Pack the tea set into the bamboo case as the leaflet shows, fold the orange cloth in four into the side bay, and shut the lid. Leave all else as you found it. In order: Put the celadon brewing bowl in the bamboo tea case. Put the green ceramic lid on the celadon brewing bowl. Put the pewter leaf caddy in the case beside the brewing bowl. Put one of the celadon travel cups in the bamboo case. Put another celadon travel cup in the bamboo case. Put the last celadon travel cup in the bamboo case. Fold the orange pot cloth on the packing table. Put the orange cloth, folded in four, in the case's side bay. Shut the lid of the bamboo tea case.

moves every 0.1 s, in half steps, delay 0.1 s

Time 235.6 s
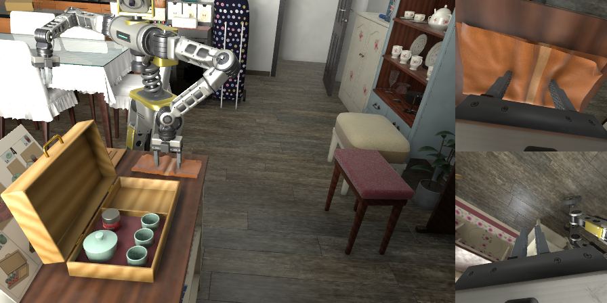C529 R292638647493599493573510567016e306572722 L451680540500600500599500490069e504578556

hold
hold
L500504500500500500493
hold
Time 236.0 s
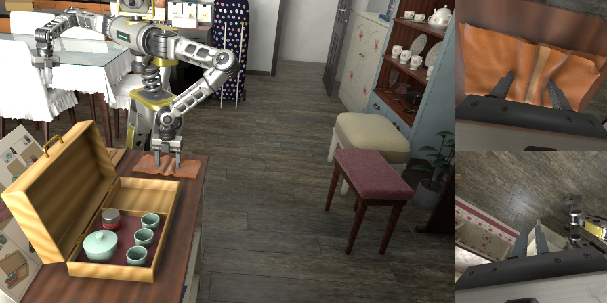C529 R292638647493599493573510567016e306572722 L451680540500600500599500490061e504578556

hold
hold
L502504500502500500493
hold
hold
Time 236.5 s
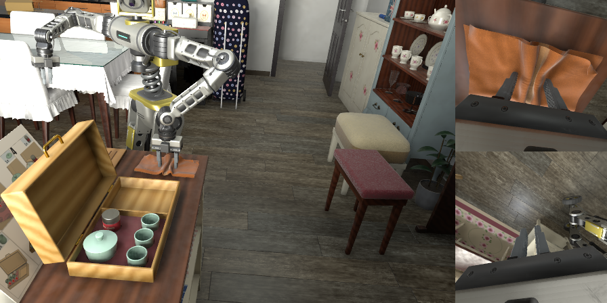C529 R292638647493599493573510567016e306572722 L451680540500600500599500490054e504578555

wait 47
L502504500500500500492
hold
hold
hold
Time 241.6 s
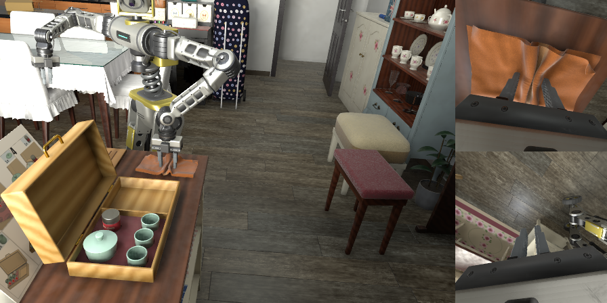C529 R292638647493599493573510567016e306572722 L451680540500600500599500490046e504578555

L502504500500500500493
hold
hold
hold
L502504500500500500493
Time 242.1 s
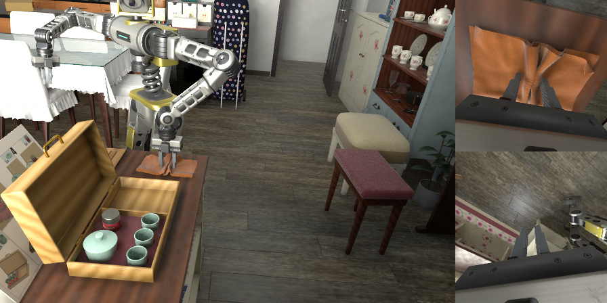C529 R292638647493599493573510567016e306572722 L451680540500600500599500489040e504578556

hold
hold
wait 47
L502504500500500500492
hold
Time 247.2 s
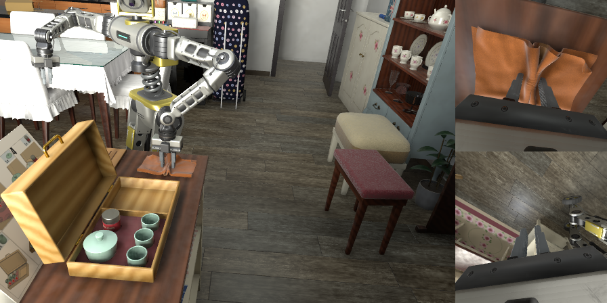C529 R292638647493599493573510567016e306572722 L451680540500600500599500489033e504578556

hold
hold
L500504500502498500493
hold
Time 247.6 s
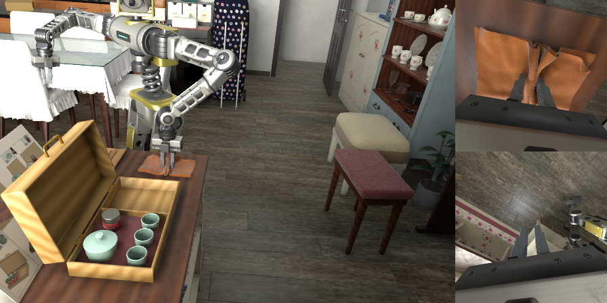C529 R292638647493599493573510567016e306572722 L451680540500600500599500489018e504578556

L500504500500500500500
hold
L502504500500500500492
L502506500
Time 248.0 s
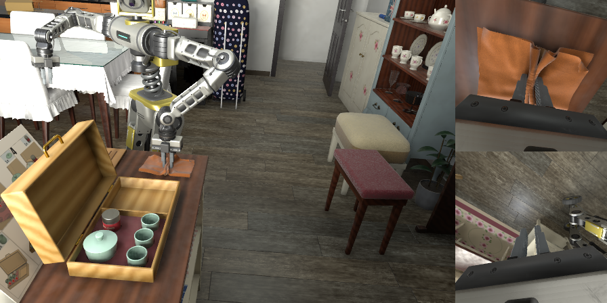C529 R292638647493599493573510567016e306572722 L451680540500600500599500490012e504578556

L502506500500500500494e492492488
L502504500500500500494
hold
L500502500
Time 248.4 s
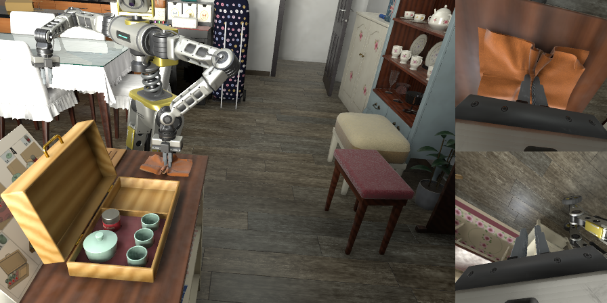C529 R292638647493599493573510567016e306572722 L451680540500600500599500490006e503577555

L500490500e500490498
L502468500502500500490e510480510
L500448500e517478524
Re502496500 L500440500e519476530
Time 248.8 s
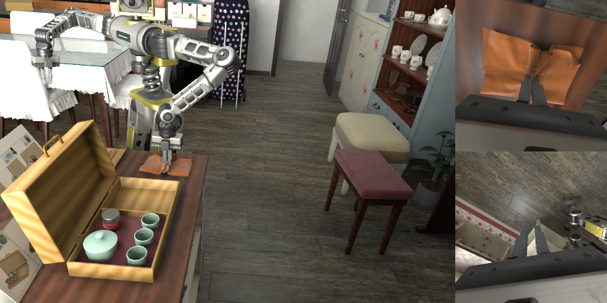C529 R292638647493599493573510567016e306572722 L451676540500600501599501490005e504575555

L500440500
L500442500
L500442500
L500444500
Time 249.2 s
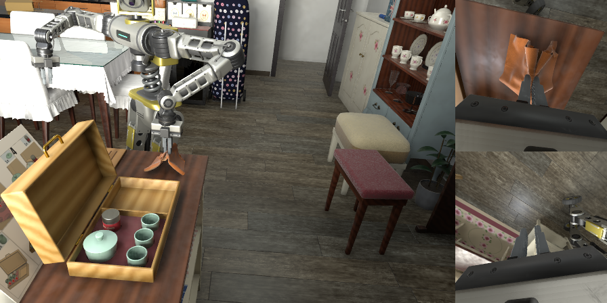C529 R292638647493599493573510567016e306571722 L451663540500600501599501490005e508571563

L500458500
hold
L500496500
hold
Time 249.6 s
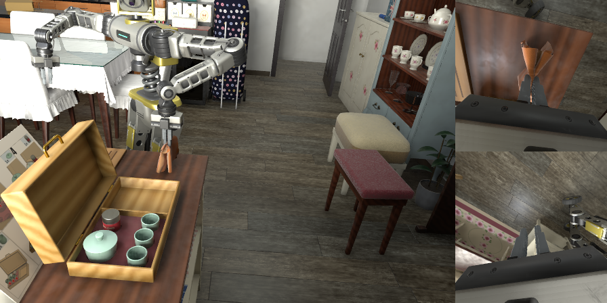C529 R292638647493599493573510567016e306571722 L451655540500600501599500490005e510570567

hold
hold
hold
hold
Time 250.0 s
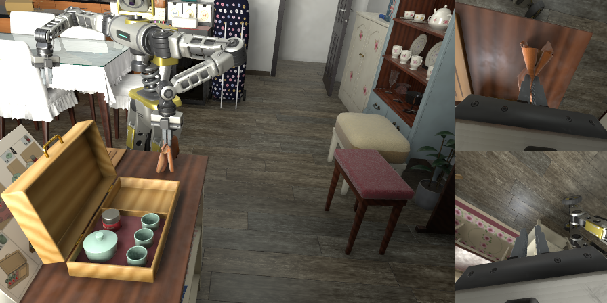C529 R292638647493599493573510567016e306571722 L451655540500600501599500490005e510569567

hold
hold
hold
hold
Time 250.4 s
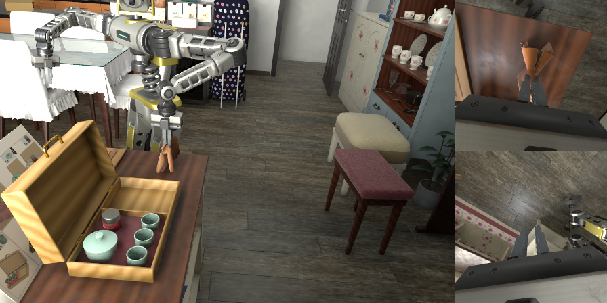C529 R292638647493599493573510567016e306571722 L451655540500600501599500490005e510570567

hold
hold
hold
hold
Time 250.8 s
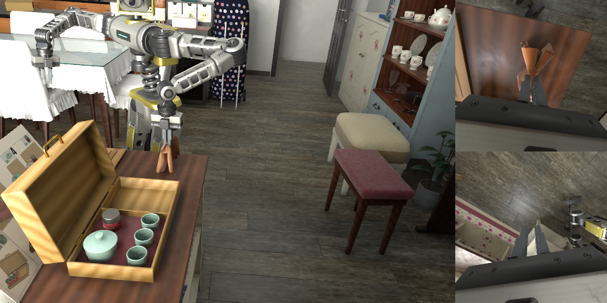C529 R292638647493599493573510567016e306571722 L451655540500600501599500490005e510570567

hold
hold
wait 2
L498476494
L496450488
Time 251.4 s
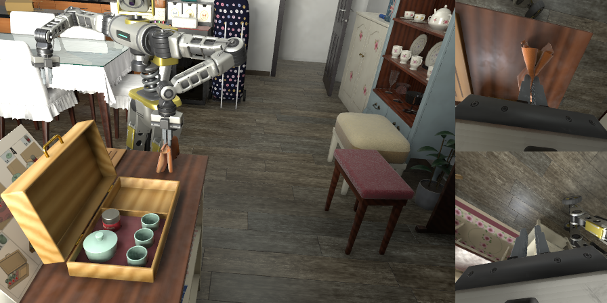C529 R292638647493599493573510567016e306571722 L451655540500600501599500490005e510570567

L496438482500502498500e508502514
L497440476500508500500e500510506
L493450460500518500500
L491460444500528500500
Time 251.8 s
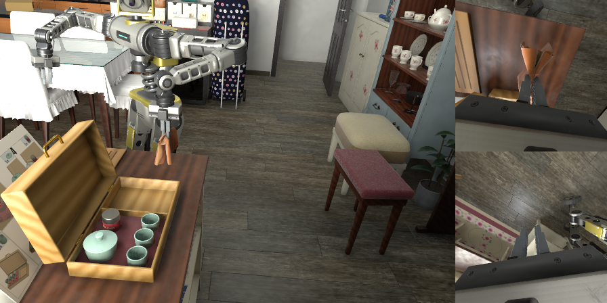C529 R293638647493599493573510567016e306572722 L451644536500600500599500487005e511570570

L487474436500536500500
L487484434500540500500
L487490434498540500500
L490490432498540500500
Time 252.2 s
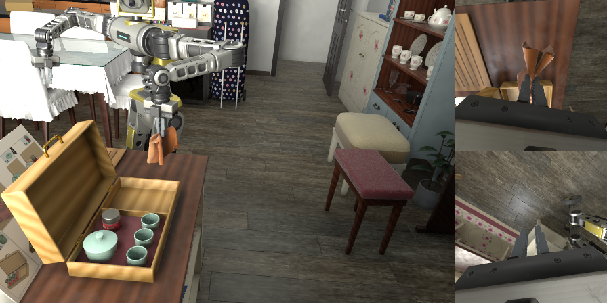C529 R292638647493599493573510567016e306572722 L448637523500600501593501463005e508571562

L490490432498540500500
L488490430498540498500
L488492428498542498500
L488494424496542498500
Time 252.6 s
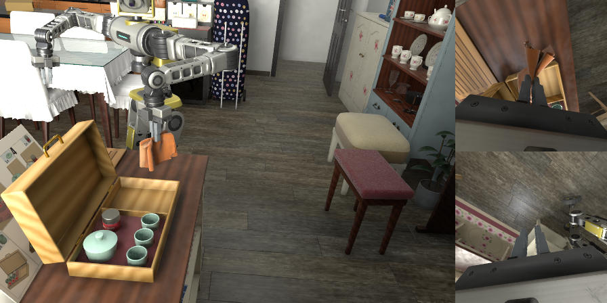C529 R293638647493599493573510567016e306572722 L446635508500600500578500438005e502572553

L490496420492540498500
L490496416490540498500
L490496412488538496500
L490498410488538496500
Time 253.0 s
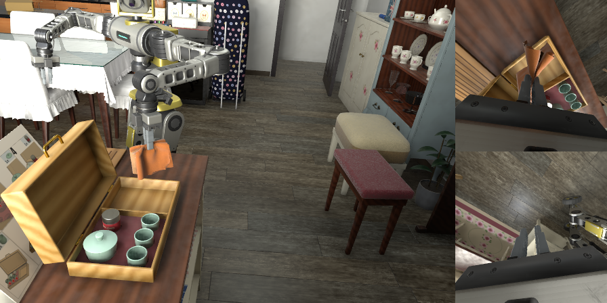C529 R293638647493599493573510567016e306572722 L443634491501600496556496418005e494573544

L492500410486536496500
L492500410482534496500
L492502408480534496500
L492502408482534494500e457502471
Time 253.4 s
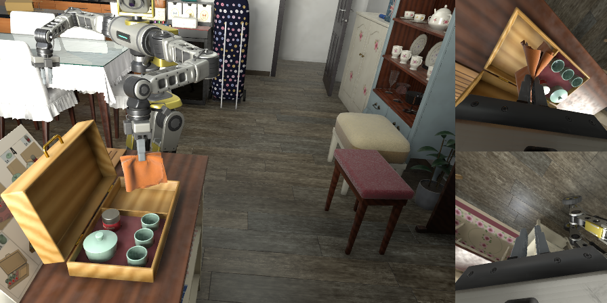C529 R293638647493599493573510567016e306572722 L442634472502599486533486407005e485575536

L492502408482534494500e451500471
L492500408480534496500e451502473
L492502412482532496500
L492500422484528496500
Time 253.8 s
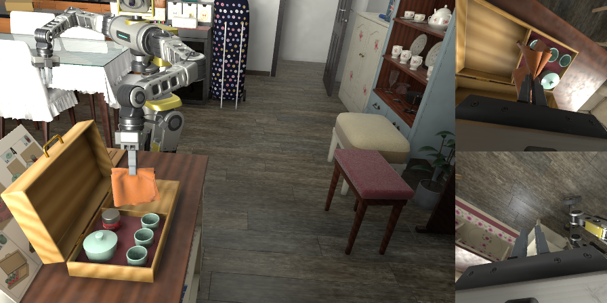C529 R292638647493599493573510567016e306572722 L440634452500596473508473404005e474576530

L495500452488516498500
hold
L500500498
hold
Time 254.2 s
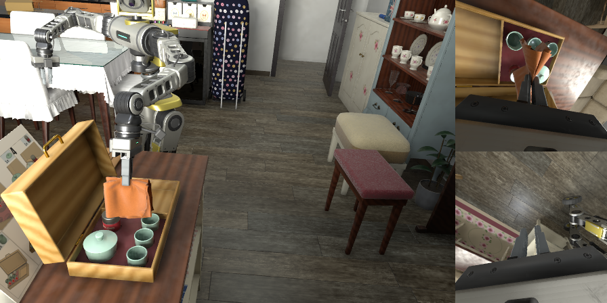C529 R293638647493599493573510567016e306572722 L439634441498594466496466406005e467577527

hold
hold
hold
L500500500500502500500
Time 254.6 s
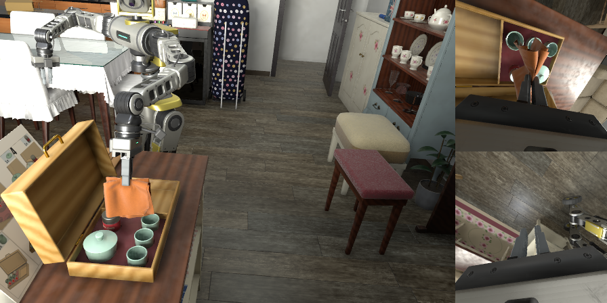C529 R292638647493599493573510567016e306572722 L439635441498594466496466406005e467577527

hold
hold
hold
hold
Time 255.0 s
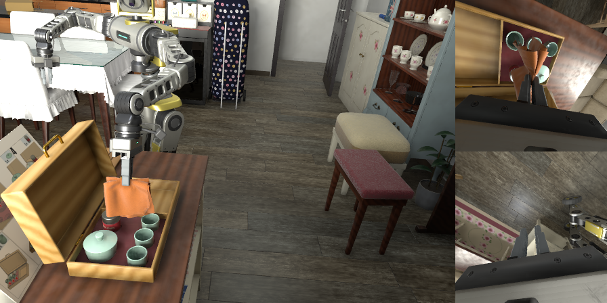C529 R292638647493599493573510567016e306572722 L439635441498594466495466406005e467577527

hold
hold
hold
hold
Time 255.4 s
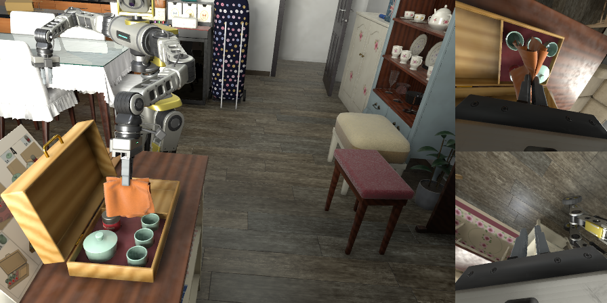C529 R292638647493599493573510567016e306572722 L439635441498594466495466406005e467577527

hold
hold
hold
hold
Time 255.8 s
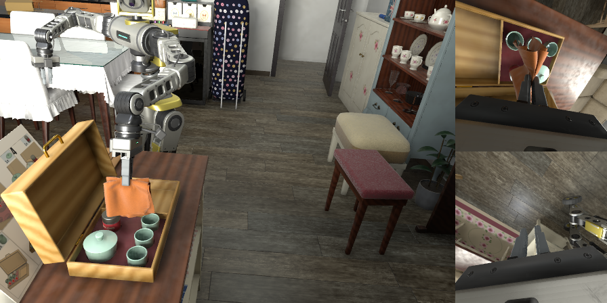C529 R292638647493599493573510567016e306572722 L439635441498594466495466406005e467577527

hold
hold
hold
hold
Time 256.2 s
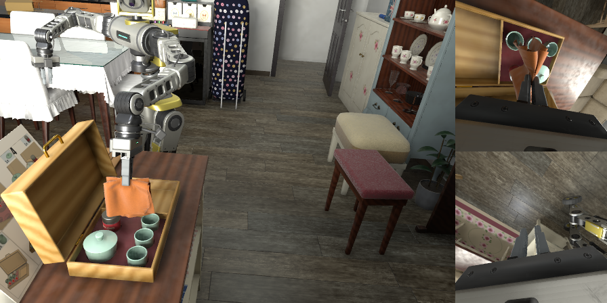C529 R292638647493599493573510567016e306572722 L439635441498594466495466406005e467577527

hold
hold
hold
L500520510498500500500
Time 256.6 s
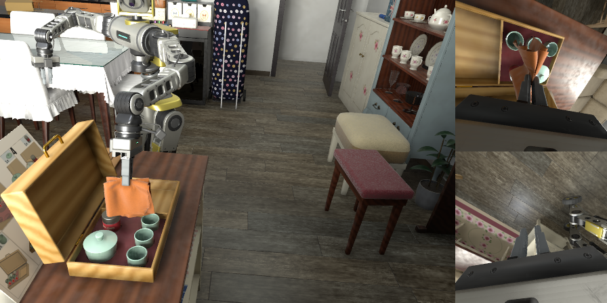C529 R292638647493599493573510567016e306572722 L439635441498594466495466406005e467577527

L502540520496500500500
L503548526494500500500
L501546526492500500500
L501546528492500500500
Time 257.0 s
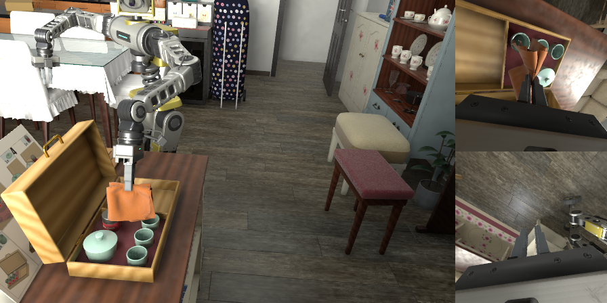C529 R293638647493599493573510567016e306572722 L439643446498593463495463407005e471578529

L501546532494502502500
L501544538494502502500
L503542544492500500500
L503538548490500500500
